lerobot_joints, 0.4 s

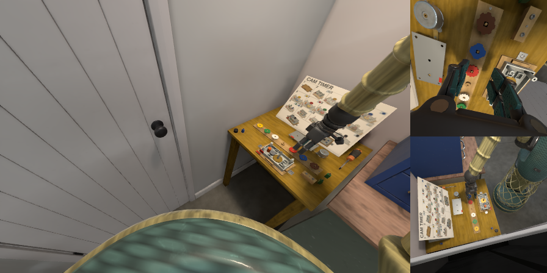R joints 146 7 -18 117 28 -27 94, 651 -393 884, 11 11 -99, -66 75 0, 50. Torso joints 564. Camera 129 13 1414, 69 12 -72, 17 -98 0
{"j1.pos": 145.6, "j2.pos": 7.4, "j3.pos": -18.4, "j4.pos": 116.6, "j5.pos": 27.9, "j6.pos": -27.1, "j7.pos": 94.5, "grip.pos": 44, "t1.pos": 563.8}

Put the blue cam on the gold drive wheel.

{"j1.pos": 143.1, "j2.pos": 12.1, "j3.pos": -18.0, "j4.pos": 116.2, "j5.pos": 27.8, "j6.pos": -23.1, "j7.pos": 91.3, "grip.pos": 44, "t1.pos": 563.7}
